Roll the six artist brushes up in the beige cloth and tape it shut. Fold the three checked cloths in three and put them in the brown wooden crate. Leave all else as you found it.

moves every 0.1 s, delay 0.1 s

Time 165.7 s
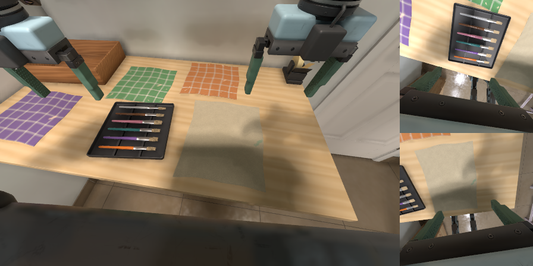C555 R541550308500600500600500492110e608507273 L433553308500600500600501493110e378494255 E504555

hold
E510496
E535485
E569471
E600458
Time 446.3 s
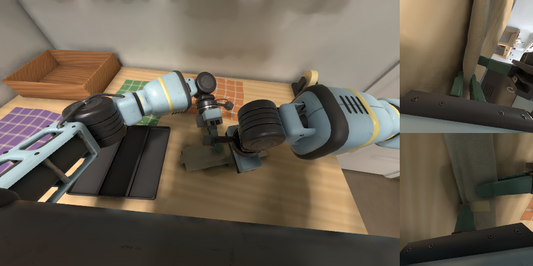C555 R526607296497599514480485597000e604549283 L515605303520556420514417446015e442566302 E505555

hold
hold
hold
hold
R500504500
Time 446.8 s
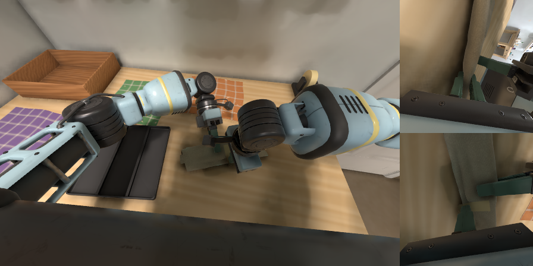C555 R526607296497599514480486597000e604549283 L515605303520556420514417446015e442566302 E505555

hold
R500505500
hold
hold
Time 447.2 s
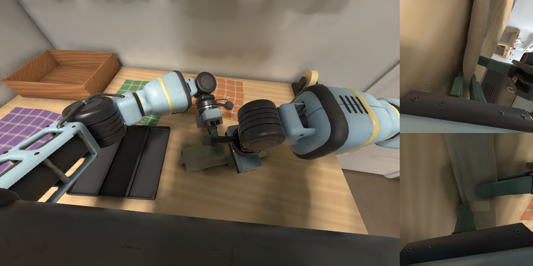C555 R526607296497599514480485597000e604549283 L515605303520556420514417446015e442566302 E505555

hold
R500500500
hold
R500500501499500500500
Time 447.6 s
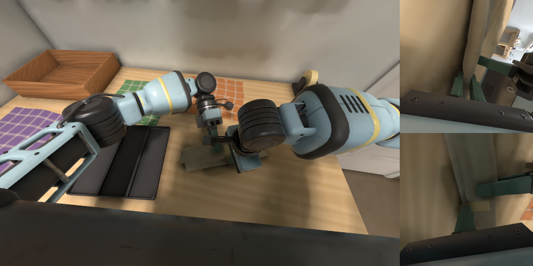C555 R526606296497599514480486597000e604549283 L515605303520556419514417446015e442566302 E505555

R501498500
R501497499499501500500
R501499497498501500500
R501500496498500500500
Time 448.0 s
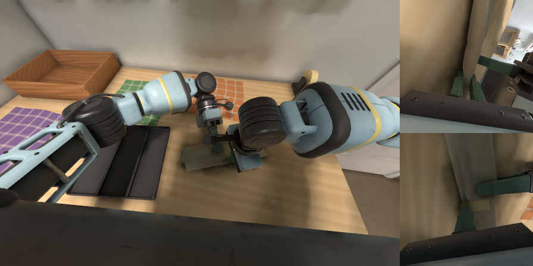C555 R527606296498599512481488597000e604549283 L515605303520556419514417446015e442566302 E505555

R502501495498500499500
R502501494498500499500
R501501494498500500500
R501502495497500500500
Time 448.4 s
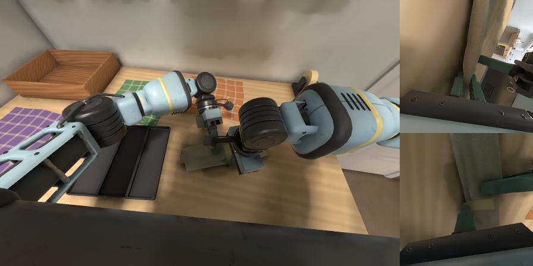C555 R527606293498600509481491598000e605549282 L515605303520556419514417446015e442566302 E505555

R501503497
R501504498498500499500
R501504497497500499500
R501504497
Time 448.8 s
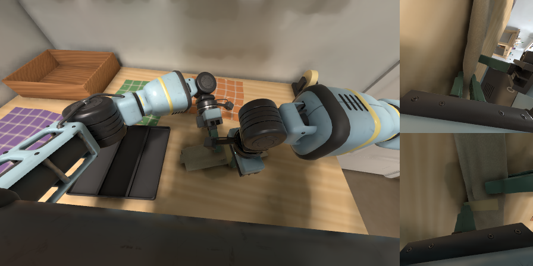C555 R528607292499600505481495598000e605550282 L515605303520556419514417446015e442566302 E505555

R500504498498500500500
R500504499
R500504500499500500500
R500503500
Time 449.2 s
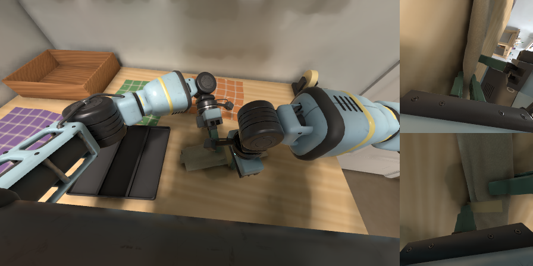C555 R528609291499600503481497598000e605551282 L515605303520556419514417446015e442566302 E505555

hold
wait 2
R500500501
R500500503
R499500504
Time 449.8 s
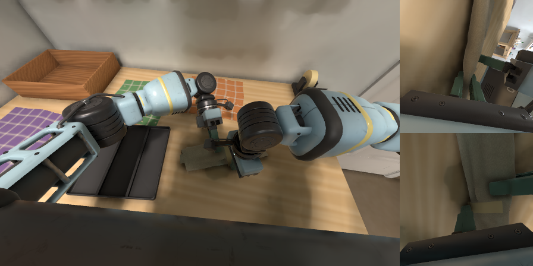C555 R528609292499600503481497598000e604551282 L515605303520556419514417446015e442566302 E505555

R499500503
R499500503500499500500
R499500504
R499500504
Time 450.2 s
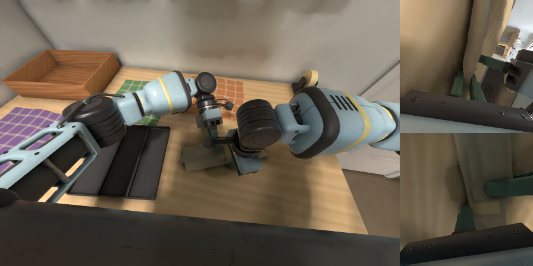C555 R528610293500600503480497598000e604551283 L515605303520556419514417446015e442566302 E505555

R499500504
R499500504
R500500500500500500500 L500500500
hold
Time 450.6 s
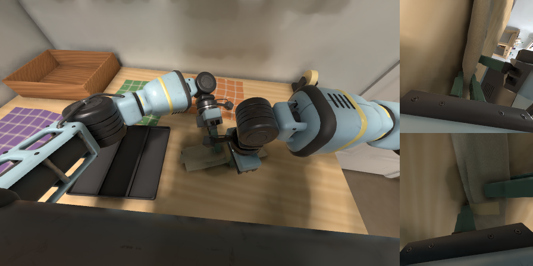C555 R527610294500600502480498598000e604551283 L515605303520556420514417446015e442566302 E505555

hold
hold
hold
hold
R500500500501500500500
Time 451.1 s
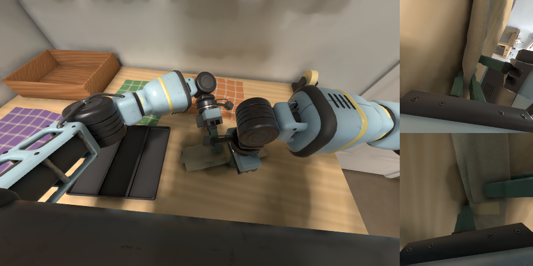C555 R527609293500600502480498598000e604551283 L515605303520556419514417446015e442566302 E505555

R501497495
R503493491502501500510
R503488491502501500506
R503485494501500500500
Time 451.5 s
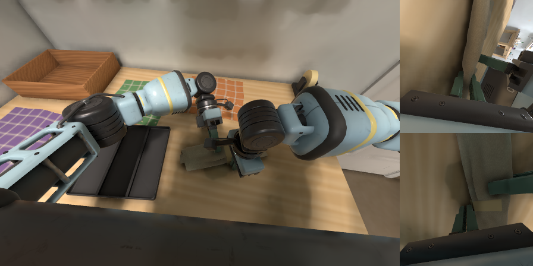C555 R528607291499600505481495598009e605550282 L515605303520556419514417446015e442566302 E505555

R503484495
R503483495501500500507
R503483498
R504483500
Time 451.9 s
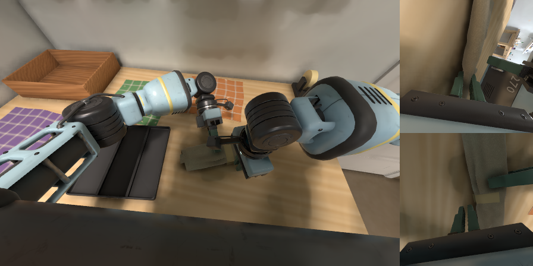C555 R529599289499600506481494598008e606546282 L515605303520556419514417446015e442566302 E505555

R505483501
R504484501
R502490500
R501497500500500500505
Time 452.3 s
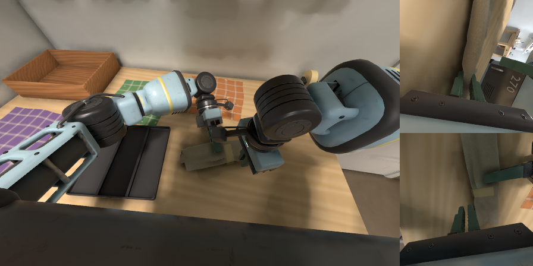C555 R531593289499600506481494598008e608543281 L515605303520556419514417446015e442566302 E505555

hold
R500500500500500500497
R500500500
hold
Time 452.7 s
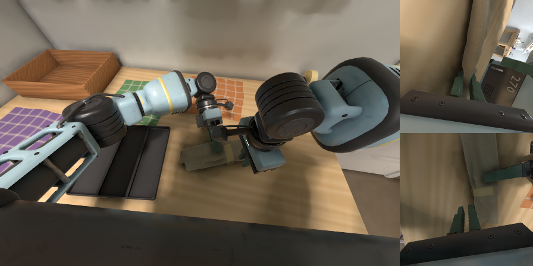C555 R531593289499600506481494598010e608543281 L515605303520556419514417446015e442566302 E505555

hold
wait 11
R501499500
R508497499 L501500498
R516494499500500500503 L501499496
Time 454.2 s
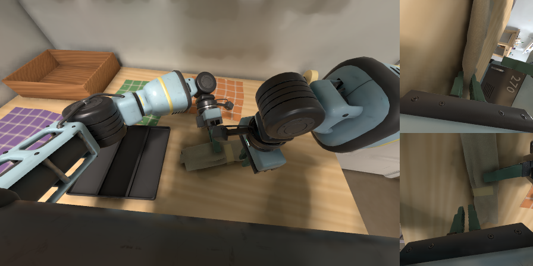C555 R532593289499600506481494598010e609542280 L515605303520556419514417446015e442566302 E505555

R519492498 L501499494500501500500
R519492498500500500504 L501498494
R519493498e519492485 L501498494500501500500
R519493499e518494485 L501499495500501500500
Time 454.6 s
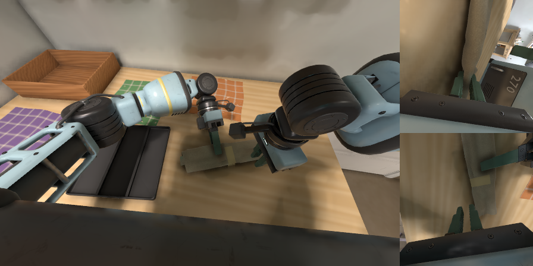C555 R541589288499600506481494598015e617540274 L515604300519556419513417445015e441566302 E505555

R516495500499502500500e513497488 L502500494500502500500
R513497501498504500504 L503500492500504500500
R512497503498505500500 L503500491500505500500
R512498503499505500503 L502500491501504500500
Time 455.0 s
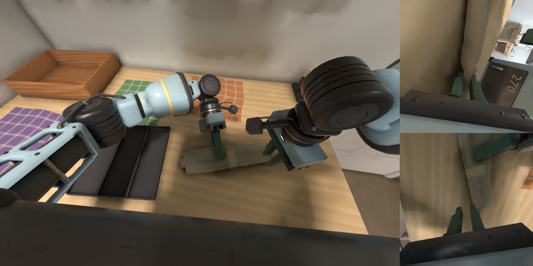C555 R547587289499600504485495599019e622539269 L516604297515556419510417445015e443566301 E505555

R512498502499505500500 L503500491501504500500
R512498502499504500500 L503500492500504500500
R512498502499504500500 L503500491500505500500
R512498502499505500504 L503500491500504500500
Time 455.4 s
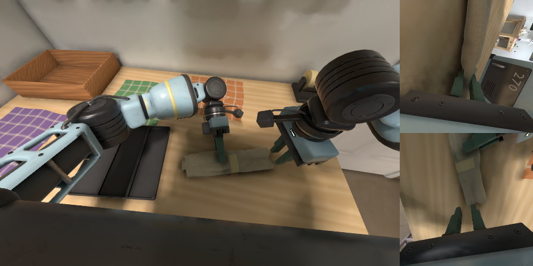C555 R552586290499600503492497600022e625539265 L517604293510557418507418444015e445566301 E505555

R512498502499505500500 L503500492501504500500
R512498503499505500500 L502500492501504500500
R512498503498505500500 L503500491500505500500
R512498502498505500504 L503501492500504500500
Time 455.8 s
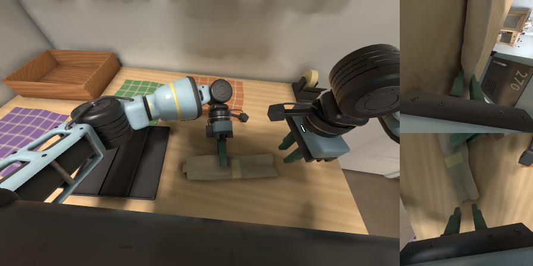C555 R557586291499600501499499600026e629539262 L519604290504557418503418443015e447566301 E505555

R512498502499505500500 L502501494502503500500
R511498503499504500500 L500501496503502500500
R506498504500503499500 L500501497503501500500
R501499506500502499500 L500501497503501500510
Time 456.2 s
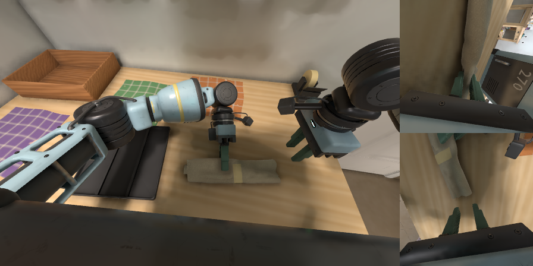C555 R561585292500600500506500600030e630539259 L519604288502560420501420440015e447566301 E505555

R498500507 L500500497503501500505
R498501507500501500500 L500499498502500500512
R498500507500502500500 L500498498502500500500
R498500508 L500498499502500500508e498494502
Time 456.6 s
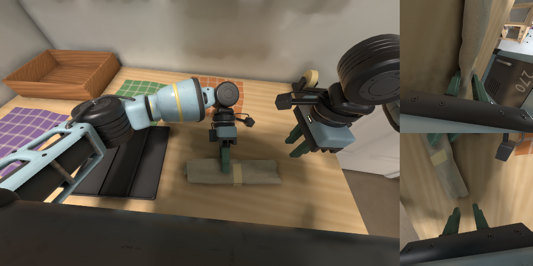C555 R561585295500600500508500600030e629539261 L519604287501563422501422437027e446565301 E505555

R498500508500501500500 L500497498
R499500507500501500500 L500499500502500500500
R498500507500502500500 L500499503502500500500
R498500507 L500499508503500500500
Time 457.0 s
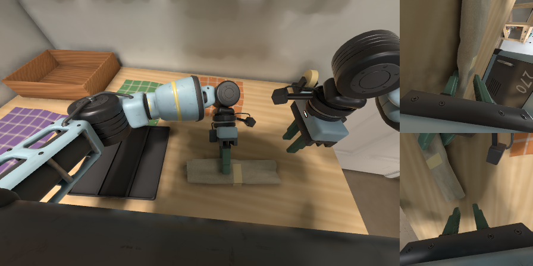C555 R560585298500600499509501600030e628539262 L519603286501565424501424435034e446564302 E505555

R498500507500501500500 L500499510503500500500
R499500507500502500500 L500500510503500500500
R498500507 L500500510503500500500
R498500507500501500500e498497503 L500500510503500500500
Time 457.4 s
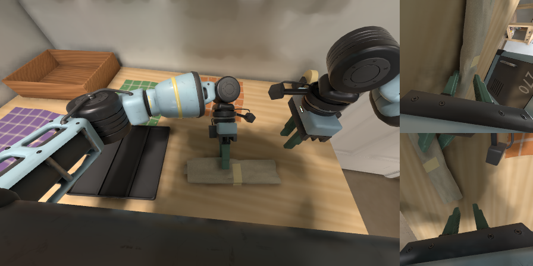C555 R559585301500600499512501599030e626540265 L519603291501568427501427432034e447562302 E505555

R498500507500501500500e496496504 L500500510503500500500
R498500507500502500503 L499500510503500500500
R499500507 L498497509506500500500
R499501507500501500500 L497494508509501500500
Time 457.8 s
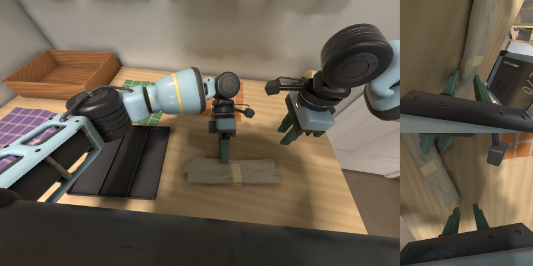C555 R559585305500600499514501599033e625539266 L519603295501572431501431428034e447560303 E505555

R498500507501501500500 L496491507510502500500
R498500507 L496491507510502500500
R499500504500501500500 L496492507510501500500
L495492507510501500500
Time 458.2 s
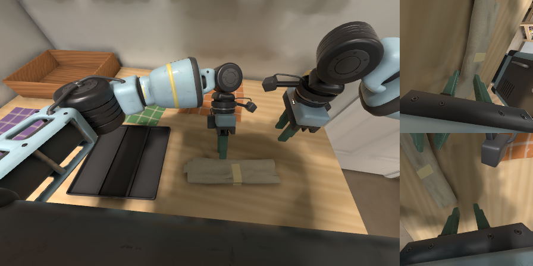C555 R558585307500600500515500599033e623539268 L517599298499582443499443418034e444554304 E505555

L491491508510502500500
L488489510511503499500e486482503
L486489511511503499500
L485488511511503499500
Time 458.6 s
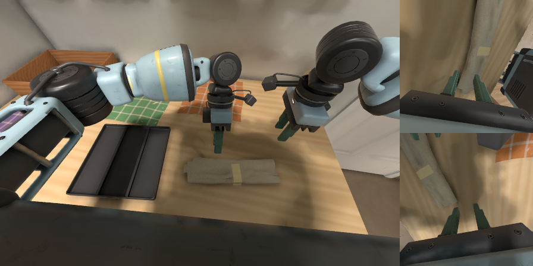C555 R558585307500600500516500599033e623539268 L512595302498590457495457410034e439547305 E505555

L485488511511503499500
L485488511511502500500
L486489510511502500500
L486488511511503499500
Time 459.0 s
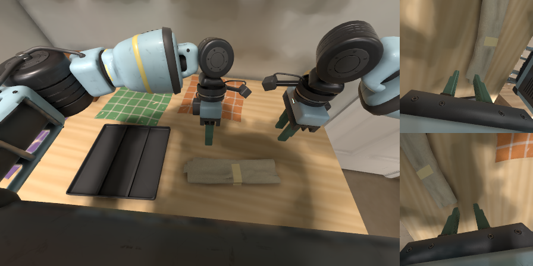C555 R558585307500600500516500599033e623539268 L506590307498596473492473404034e431542305 E505555

L486488511511503499500
L486489510510503499500
L491493506506502500500
hold
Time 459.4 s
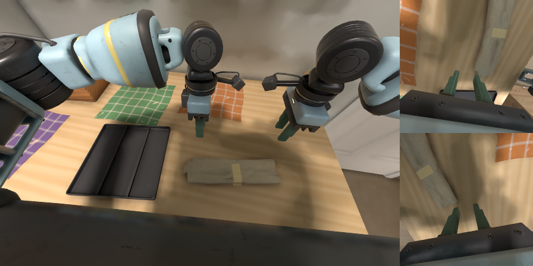C555 R558585307500600500516500599033e623539268 L501585311499599486487486402034e426537305 E505555

hold
L500501500500500500500
B501500500
B509500496
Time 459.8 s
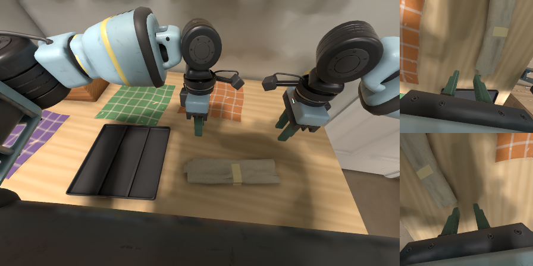C555 R558585307500600500516500599033e623539268 L500585311498599486487486402034e425537305 E505555

B524499490
B539497484
B548496481
B547497481
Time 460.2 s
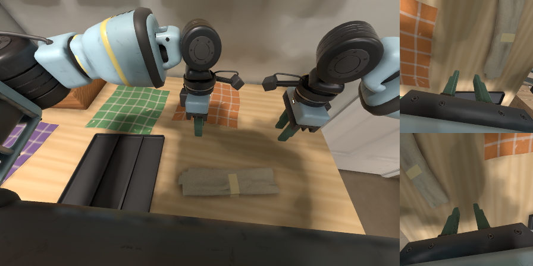C555 R558585307500600500516500599033e623539267 L500585311498599486487486402034e425537304 E505555

B537498485
B521499491
hold
hold
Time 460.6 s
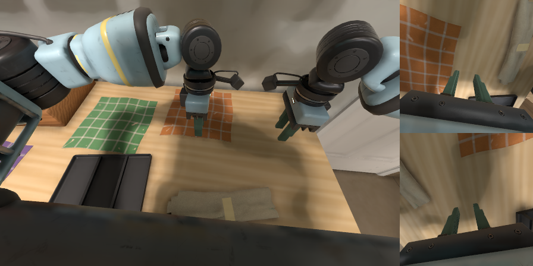C555 R558585307500600499516501599033e623539267 L500586311498599486487486402034e425537304 E505555

hold
hold
hold
hold
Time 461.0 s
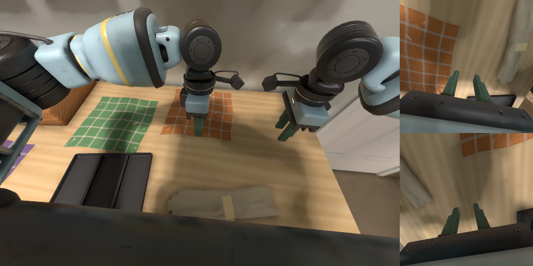C555 R558585307500600500516500599033e623539268 L500585311498599486487486402034e425537304 E505555

hold
R488505511501500500500 L494505512502500500500
R477510524502500500500 L488510525505500499500
R471513529502500499500 L484512532505500499500
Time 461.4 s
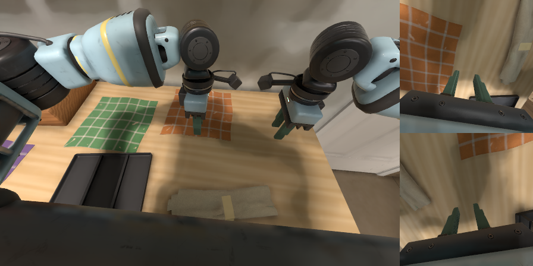C555 R553587312500600501516499599033e619540272 L498587316499599490487490401034e423538304 E505555

R471512529503500499500 L484511531505501499500
R472511528503499500500 L486511530506501500500
R472511528503499500500 L485512530506500500500
R472512528503500500500e470502518 L485512530506500499500e490502498
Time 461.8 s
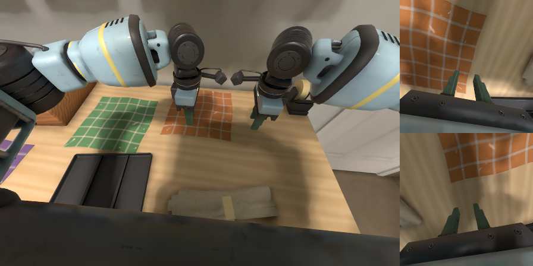C555 R541592324501600504515496599033e606543282 L492592329500600497486497401034e419541304 E505555

R472512528503500500500 L485512530506500499500
R472511528503500500500 L485510530506500500500
R472512528503500500500 L485511530506501500500
R472512528 L485511530506501499500
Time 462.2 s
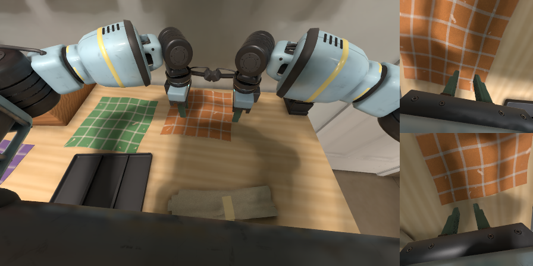C555 R529597336501600508515492599033e592544289 L485597342500600506486506401034e417542303 E505555

R474511527502500500500 L486511529505500499500
R485509524500500500500 L493509526501500500500
R498506522498500500500 L500506522498500500500
R504504522496500501500 L504505521496500501500
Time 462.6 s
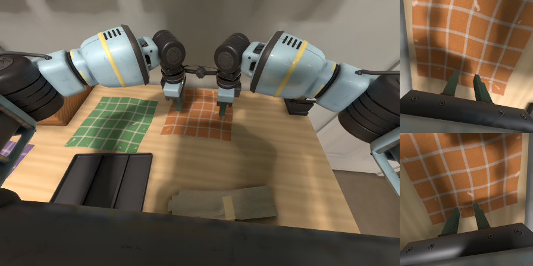C555 R523601347502600507515493599033e580546292 L482601354501600507485508401034e419545303 E505555

R503504522496500501500 L504505521496500501500
R502504521496500501500 L503505521496500501500
R503504520496500501500 L502505520496500501500
R503505515 L502504515
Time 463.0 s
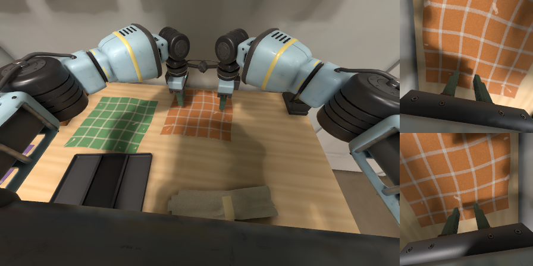C555 R524603356500600500515500599033e569547294 L483603363500600500485500401034e432546305 E505555

R502506510 L502505510
R501505509 L501505508
R500504508 L501505508500500500500
R500503505 L501503505
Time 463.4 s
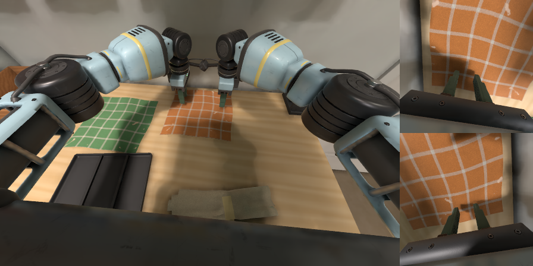C555 R525605360500600500515500599033e564548294 L484605367500600500485500401034e438547305 E505555

hold
L500500500
hold
hold
R501502501 L500503500
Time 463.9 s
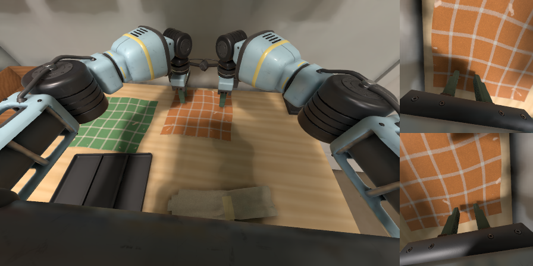C555 R525606361500600500515500599033e563548294 L484605367500600500485500401034e439548305 E505555

R501505501 L500506500
R500507501500499499500 L500507500
R499506501 L500506501
R499504501 L500504501
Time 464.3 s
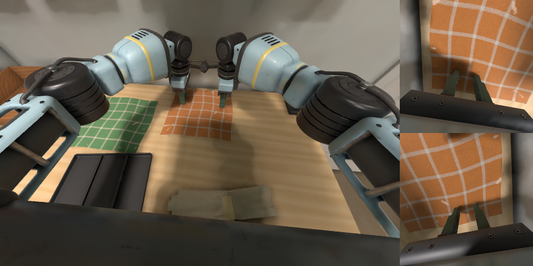C555 R525608361501600500514500599033e562549294 L484607367500600500485500401034e439549305 E505555

hold
L500501500500500500497
hold
hold
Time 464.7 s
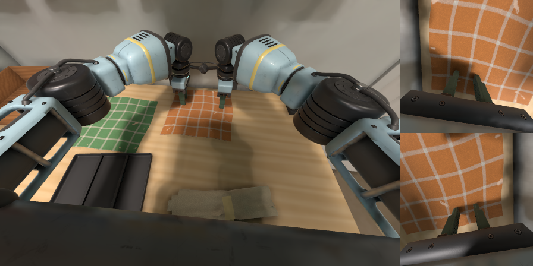C555 R525609362501600500514500599033e561549294 L484608368500600500485500401031e439549305 E505555

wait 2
L500502500
R500502500
R500503500
R500503500 L500503499
R500503500
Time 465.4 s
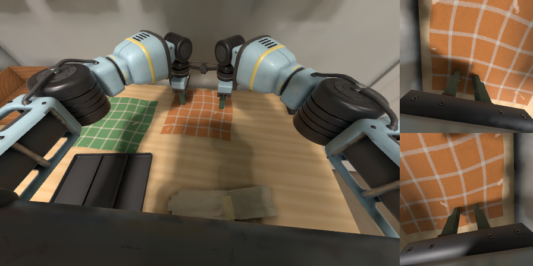C555 R525609361501600500514500599033e561550294 L484608368500600500485500401031e439549305 E505555

R500503500
R500503500
R500504500500500500497 L500503500
R500503501500500500493 L500503500500500500496
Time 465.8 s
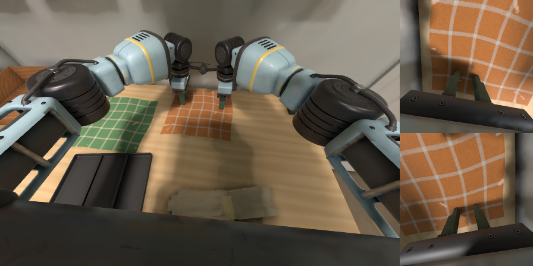C555 R525610362501600500514499599032e561550294 L484608368500600501485500401031e439549305 E505555

R501503501
hold
L500504500
R501504500500500500497 L500504500499500500495
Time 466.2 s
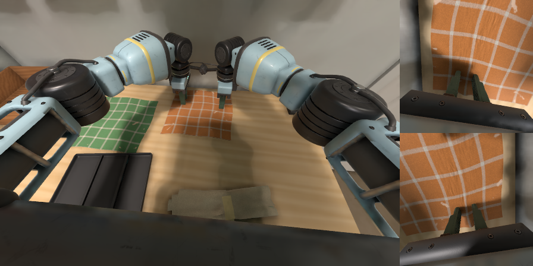C555 R525610362500600500514499599026e561550294 L484608368500600501485501401027e439549305 E505555

L500503500
hold
R500503501
R500503501499500500495 L500504500500500500496
